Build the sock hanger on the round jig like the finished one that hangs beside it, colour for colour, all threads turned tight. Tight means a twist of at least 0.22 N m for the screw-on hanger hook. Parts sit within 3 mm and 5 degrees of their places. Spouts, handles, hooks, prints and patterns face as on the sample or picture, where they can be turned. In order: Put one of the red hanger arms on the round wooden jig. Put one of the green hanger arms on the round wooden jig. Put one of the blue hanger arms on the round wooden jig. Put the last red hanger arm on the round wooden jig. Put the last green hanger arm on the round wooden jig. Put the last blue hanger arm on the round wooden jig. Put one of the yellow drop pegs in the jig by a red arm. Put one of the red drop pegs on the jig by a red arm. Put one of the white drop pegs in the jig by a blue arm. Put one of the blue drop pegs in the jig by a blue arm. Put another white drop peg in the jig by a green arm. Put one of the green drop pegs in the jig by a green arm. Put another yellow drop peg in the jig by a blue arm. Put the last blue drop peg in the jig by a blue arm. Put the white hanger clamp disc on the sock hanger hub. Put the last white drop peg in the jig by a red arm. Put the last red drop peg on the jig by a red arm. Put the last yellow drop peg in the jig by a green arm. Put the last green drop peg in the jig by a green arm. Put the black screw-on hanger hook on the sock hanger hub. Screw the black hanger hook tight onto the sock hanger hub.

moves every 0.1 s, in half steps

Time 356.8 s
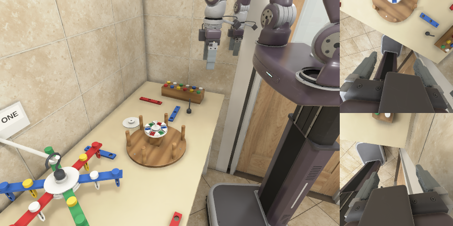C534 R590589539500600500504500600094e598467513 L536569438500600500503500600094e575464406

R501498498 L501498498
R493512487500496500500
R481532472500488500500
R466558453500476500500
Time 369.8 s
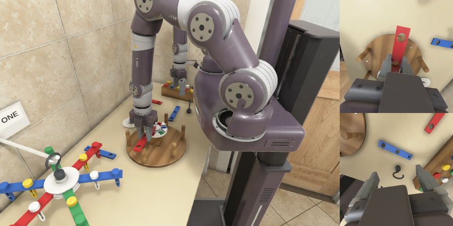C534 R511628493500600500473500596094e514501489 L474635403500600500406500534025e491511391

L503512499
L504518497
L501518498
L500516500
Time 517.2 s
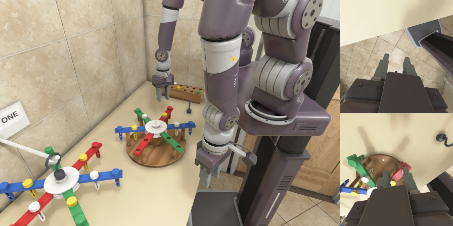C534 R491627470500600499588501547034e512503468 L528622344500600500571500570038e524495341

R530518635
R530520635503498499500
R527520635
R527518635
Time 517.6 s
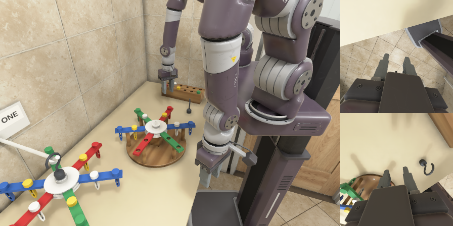C534 R497632498500600499588500548034e516508489 L528622344500600500571500570038e524495341

R527518635
R527518635
R527518635502498501500
R528518634
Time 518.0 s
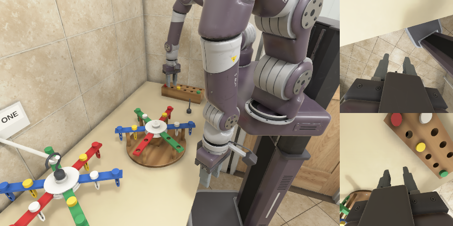C534 R502636527500600499587501548034e522514507 L528622344500600500571500570038e524495341

R526518633
R525518626
R521514599
R514508568
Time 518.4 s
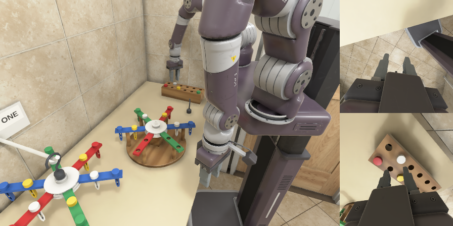C534 R507639552500600499587501549034e529524520 L528622344500600500571500570038e524495341

R507502535
R504500509
hold
hold
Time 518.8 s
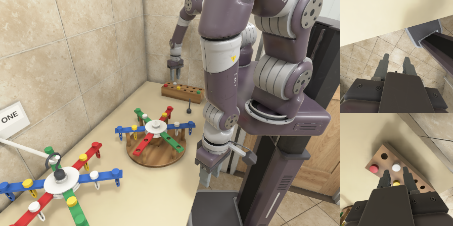C534 R508640556500600500587500549034e530526522 L528622344500600500571500570038e524495341

hold
hold
R501498498
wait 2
R501518498
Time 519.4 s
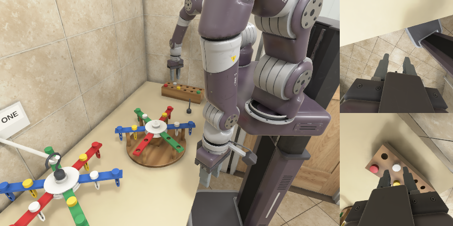C534 R507640557500600500587500549034e530526522 L528622344500600500571500570038e524495341

R501536498
R501542498
R501534498
R503518499
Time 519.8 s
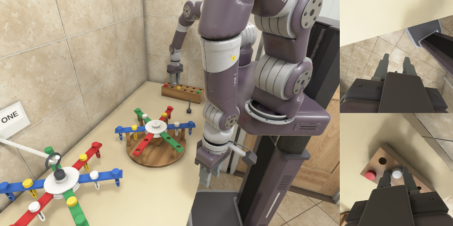C534 R507649556500600500587500549034e529533524 L528622344500600500571500570038e524495341

hold
hold
R502498496
R501498498500500500466
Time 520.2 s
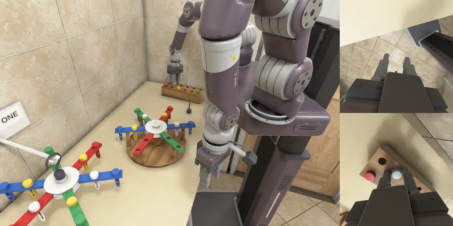C534 R508649556500600500587500549029e529533524 L528622344500600500571500570038e524495341

hold
hold
hold
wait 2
R501472498
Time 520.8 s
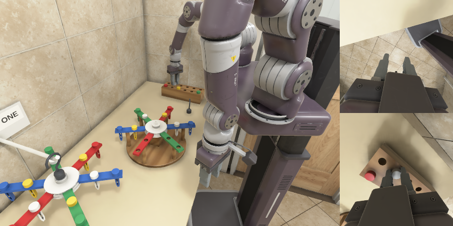C534 R507649556500600500587500549023e529533524 L528622344500600500571500570038e524495341

R501446498
R504416497
R502402492
R495416466500494500500
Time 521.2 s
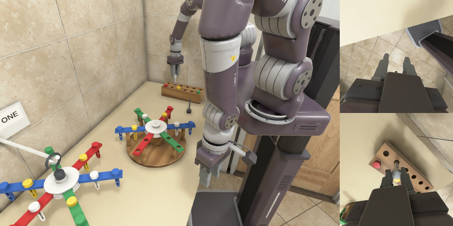C534 R507631556499600501587500549023e531520521 L528622344500600500571500570038e524495341

R489444434498486499500
R482464400498478499500
R474474376498472499500
R473480365498466499500
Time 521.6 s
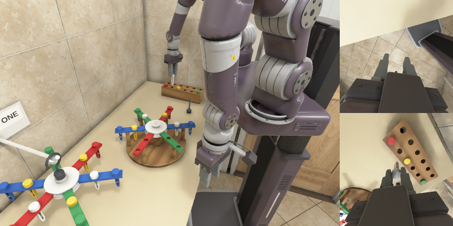C534 R503625537500600501579500561023e528508509 L528622344500600500571500570038e524495341

R474480363498462499500
R474480363497460501500
R474482363497458501500
R474482363497456501500
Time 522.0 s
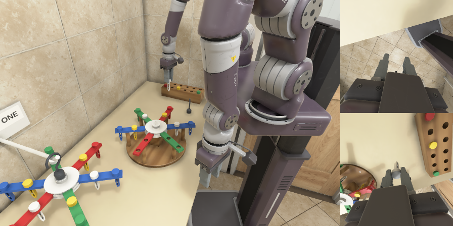C534 R496620505500600501555499583023e522500492 L528622344500600500571500570038e524495341

R474480363497454501500
R473480365497452501500
R473480365498450499500
R475482366498450499500
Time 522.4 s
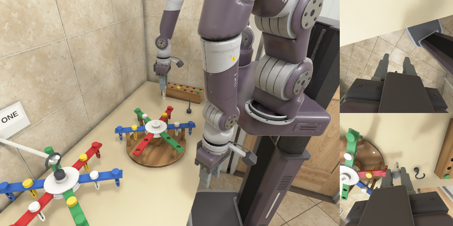C534 R490616476500600502523498597023e519496473 L528622344500600500571500570038e524495341

R475482366496452500500
R472482366496452500500
R472480366497452501500
R473482365497454501500
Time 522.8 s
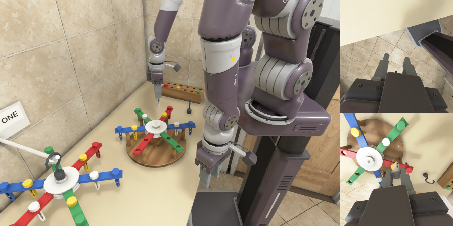C534 R484613448500600501489499599023e519495455 L528622344500600500571500570038e524495341

R471484364497458501500
R471488364498460499500
R472494366496464498500
R474510372496468500500
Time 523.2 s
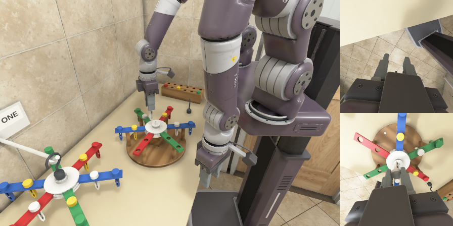C534 R478611419500600501462499592023e518498439 L528622343500600500571500570038e524495341

R476526384497472501500
R485538420497480501500
R493542456497488501500
R499528484
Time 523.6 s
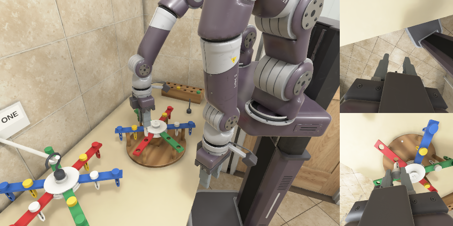C534 R475618405501600501451500587023e514508428 L528622343500600500571500570038e524495341

R501510498499498502500
hold
hold
hold
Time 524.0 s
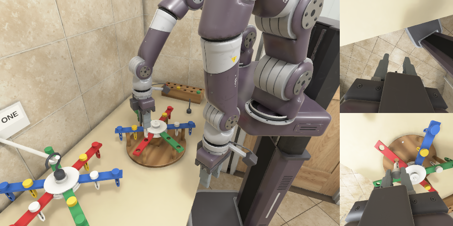C534 R475619404500600500450500587023e514509428 L528622343500600500571500570038e524495341

hold
hold
R503498504
hold
hold
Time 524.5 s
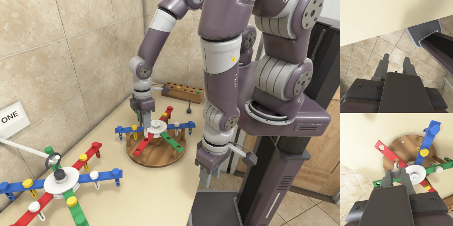C534 R475619404500600500450500587023e514509428 L528622343500600500571500570038e524495341

hold
R501506503
R499516502
R499530502
R501544503
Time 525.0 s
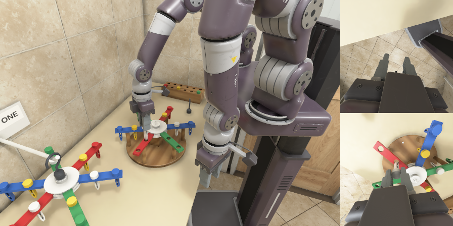C534 R474623404500600500450500587023e513512427 L528622343500600500571500570038e524495341

R501562503
R502570501
R502556501
R504532502
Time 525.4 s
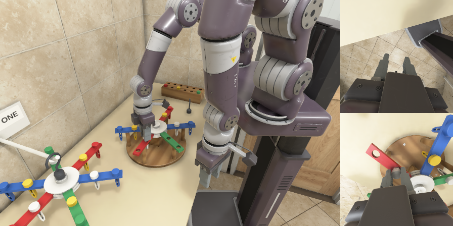C534 R474636404500600500450500587023e509522425 L528622343500600500571500570038e524495341

R504512502
hold
hold
R501498503
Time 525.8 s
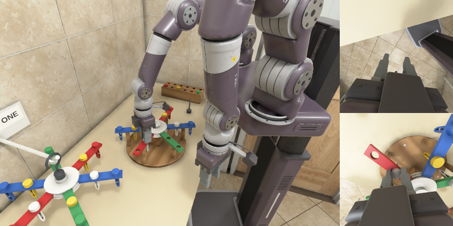C534 R475638404500600500450500587023e509523425 L528622343500600500571500570038e524495341

R501498503500500500511
hold
hold
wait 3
R503474504
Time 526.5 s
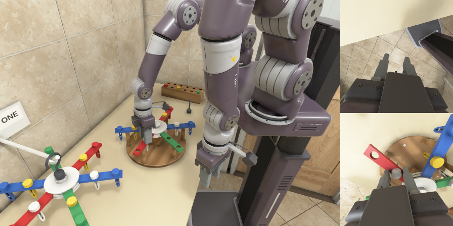C534 R475638405500600500450500587034e508523425 L528622343500600500571500570038e524495341

R503450513
R507442544498502499500
R512448581
R516466612500502500500
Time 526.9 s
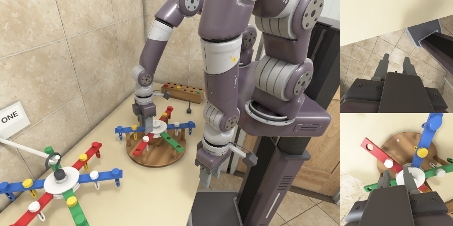C534 R476628413500600499451501587034e511512431 L528622343500600500571500570038e524495341

R518486631500502500500
R518500635500504500500
R518508635503504499500
R520512636503504499500
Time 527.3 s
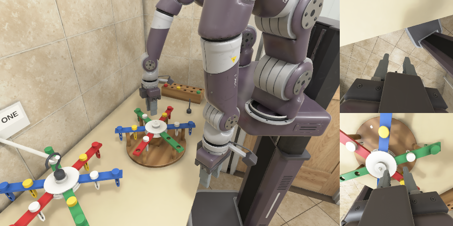C534 R479627441500600499453501588034e510507448 L528622344500600500571500570038e524495341

R520514636503504499500
R520516636502506501500
R520516636502506501500
R520516636503504499500
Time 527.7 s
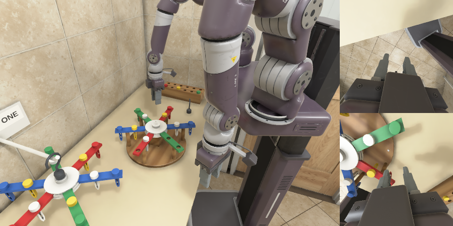C534 R482630470500600499456501590034e509508468 L528622344500600500571500570038e524495341

R519516638503504499500
R517516637502506501500
R518516635
R520516636503504499500
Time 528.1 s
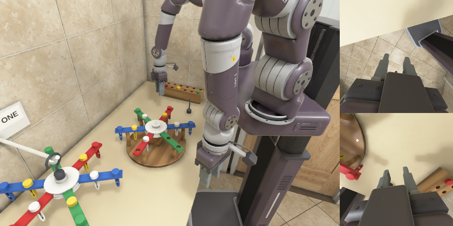C534 R486634498500600499459501591034e511512488 L528622344500600500571500570038e524495341

R520516636503504499500
R517516637503504499500
R518516635502504501500
R519516634502504501500
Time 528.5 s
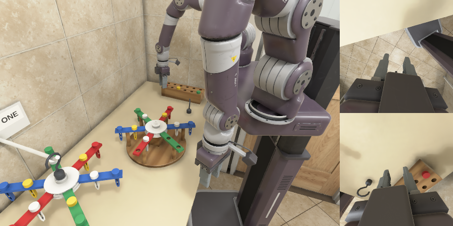C534 R489637527500600498462502592034e517519505 L528622344500600500571500570038e524495341

R518514626
R513510601504502500500
R509508570
R505504534
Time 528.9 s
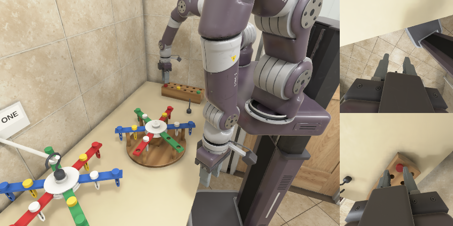C534 R492640547500600499463501593034e521528516 L528622344500600500571500570038e524495341

R503500511
hold
hold
hold
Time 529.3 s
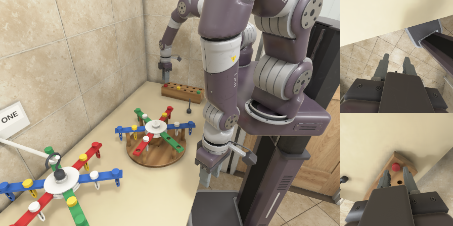C534 R492640550500600500463500593034e521528517 L528622344500600500571500570038e524495341

hold
R502498496
hold
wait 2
R503518499
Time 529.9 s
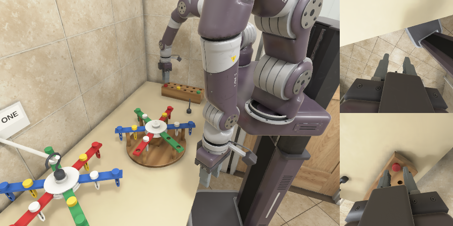C534 R492640550500600500463500593034e521528517 L528622344500600500571500570038e524495341

R504536497
R504540497
R503532499
R500518500
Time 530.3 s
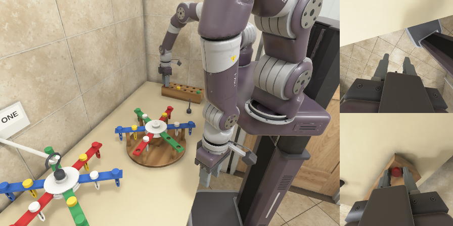C534 R492648550500600500463500593034e520535518 L528622344500600500571500570038e524495341

hold
hold
hold
hold
R503498499500502500466
